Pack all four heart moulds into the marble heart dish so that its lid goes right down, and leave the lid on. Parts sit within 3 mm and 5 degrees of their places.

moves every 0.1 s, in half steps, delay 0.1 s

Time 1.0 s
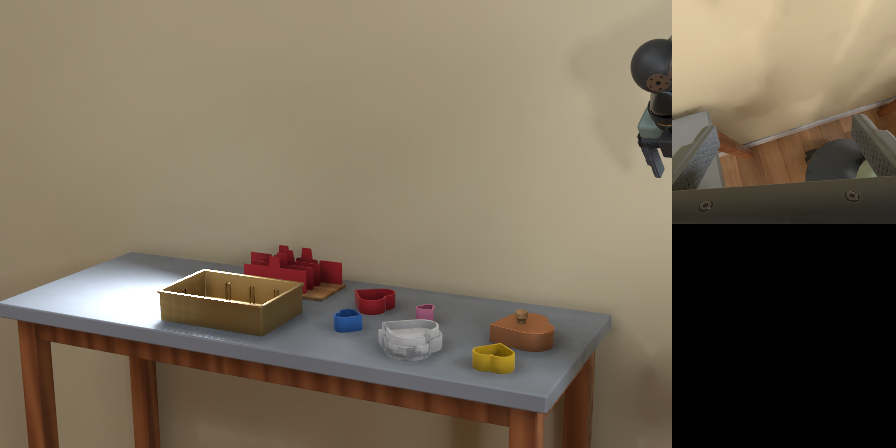C513 R640573651545577545574496433110e682496574

hold
R493504504501498501500
R480508508506498506494
R463516514506496506500
R446526522503492500488
R429534531501488499500
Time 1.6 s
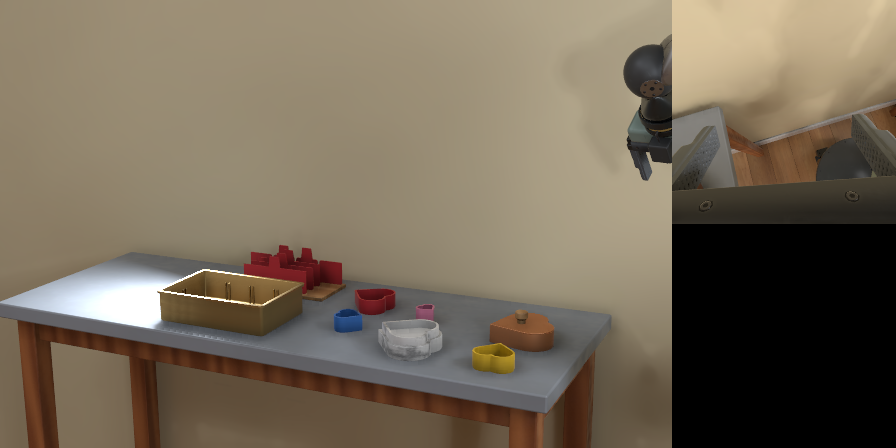C513 R634576653541577549576500435099e679496576

R418538533501488499494
R415540533503488500500
R413542535503486500495
R415540533501486499500
R413540535501486499494
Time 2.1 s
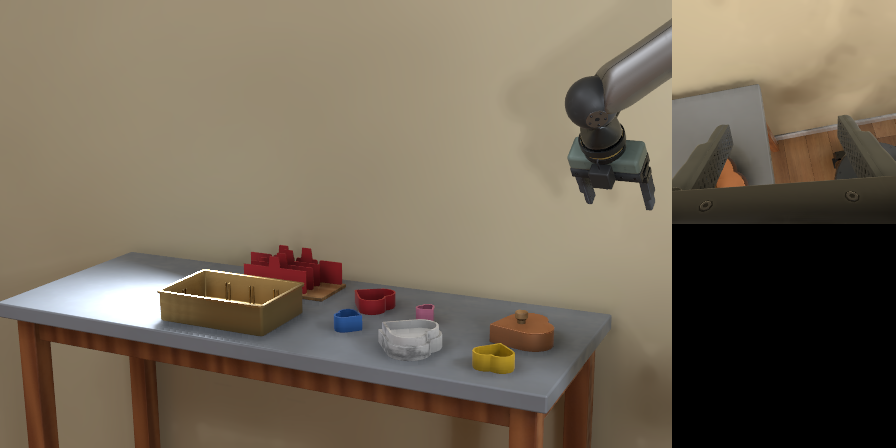C513 R609588664536576555584499446087e656496596

R413540535503486500500
R413540535503486500494
R413540535503486500500
R413542535501486501495
R413540535501486501500
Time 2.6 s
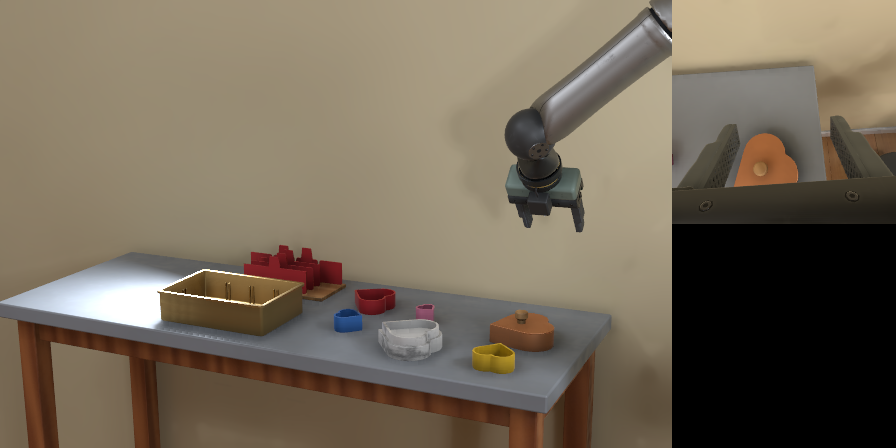C513 R587598672530574560590500456070e640502608

R413540535501486499494
R413540535501486499500
R413540535503486500494
R413538535503486500500
R413538535503486500495
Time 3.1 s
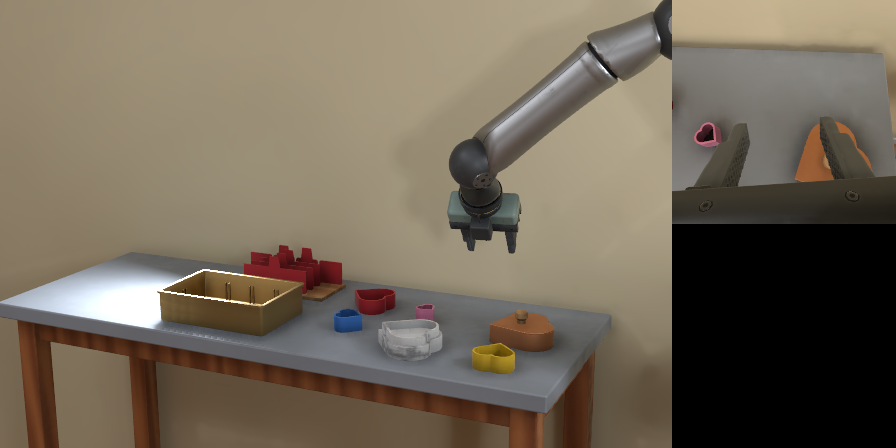C513 R563610682523573564594499467058e621514618

R415540536503486500500
R416542535503486500496e449562531
R423546533503488500500
R436548535501490501500
R457540528501492501500
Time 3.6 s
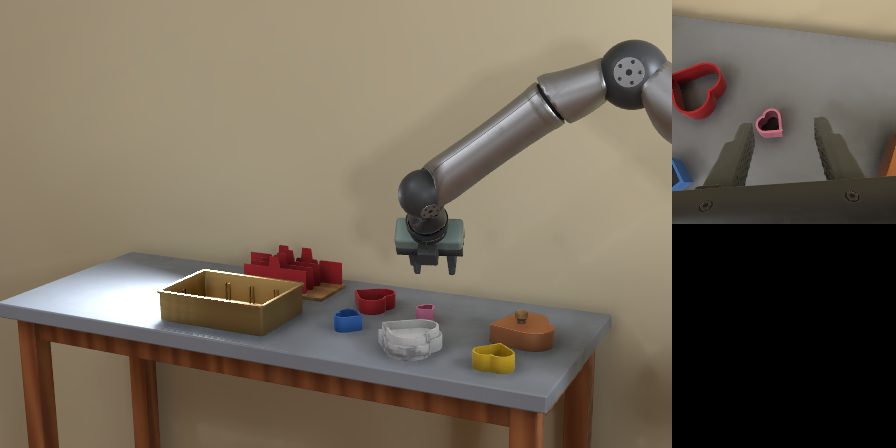C513 R540622691516572567598499478049e605531626

R480530520
R494516511501498501500
R499506504
hold
hold
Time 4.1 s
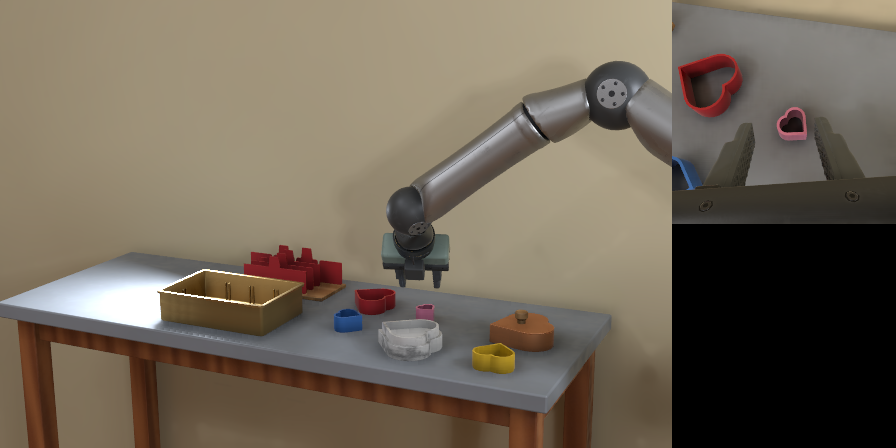C513 R536628695513572568598500481049e601539629

R501500501
R503506503
R503512506
R507526510500502500500
R508536514500504500500
R508538514
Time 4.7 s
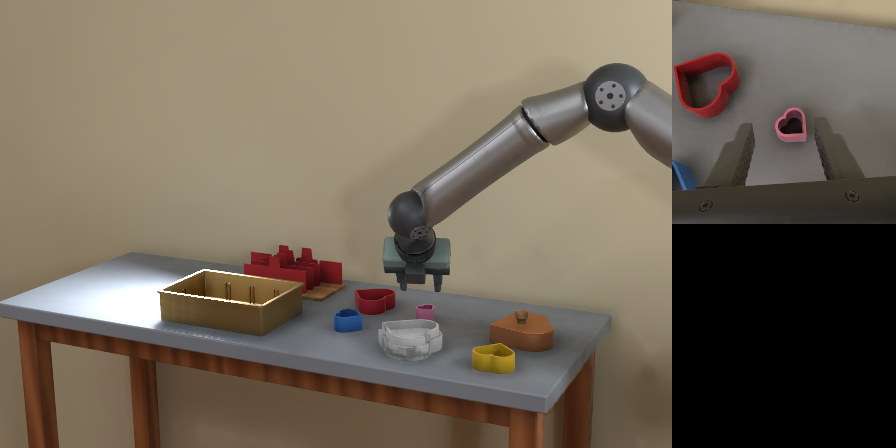C513 R537632697514572568598500480049e599542630

R506534514500502500500
R506532514
R504528513
R504520510
R501514507
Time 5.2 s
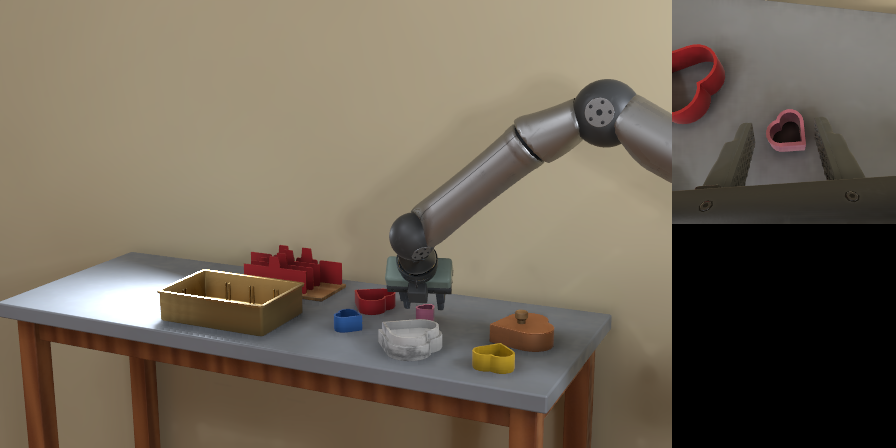C513 R538640700515572568598500478049e598546632

R500508503
hold
R500500500
R500498500500500500480
hold
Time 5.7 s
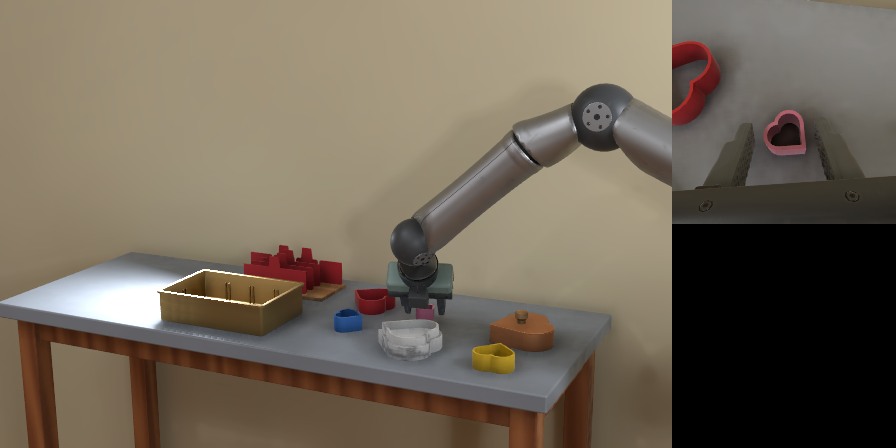C513 R539643701515572568598500478049e597547633

R500500500
hold
R500498500
R500488500
R500474500
R500450500500496500500
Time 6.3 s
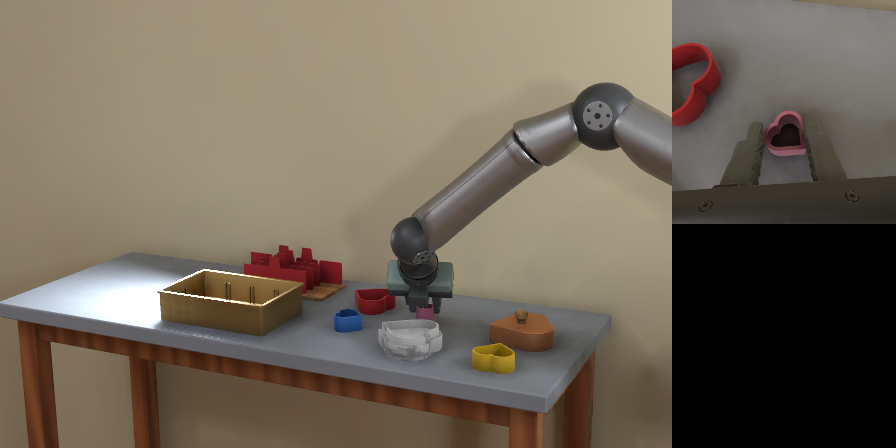C513 R539641701515572568598500478032e598547633

R500434500500490500500
R500438500500480500500
R499452499500472500500e540452500
R499466499500468500500e541456502
R499474499500466500500
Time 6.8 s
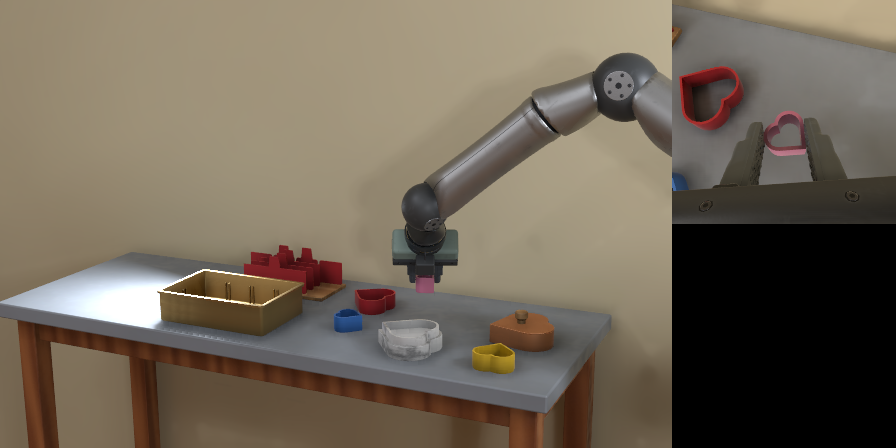C513 R539627701505572570600500493032e605535631

R499484496499464499500
R499488496499464499500
R497492497500464500500
R499494496500466500500
R501496496499466501500
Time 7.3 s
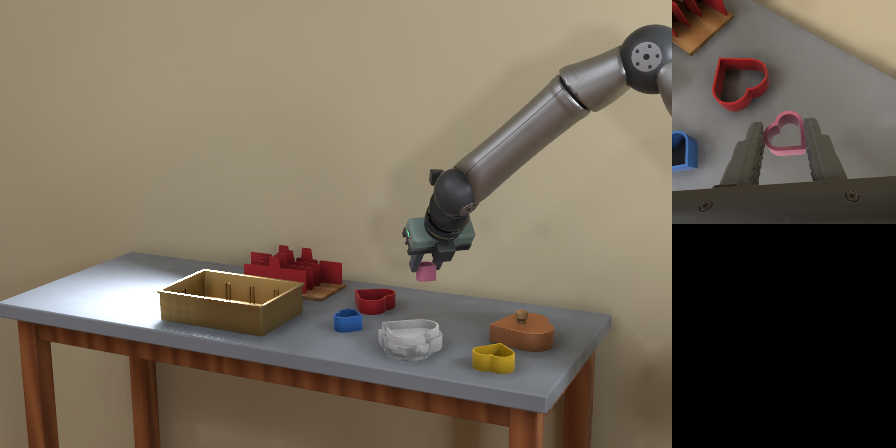C513 R538622700482572567596500527032e615526631

R499496496499464501500
R500500494500464500500
R500500494500466500500
R500500494500466500500
R500500494500464500500
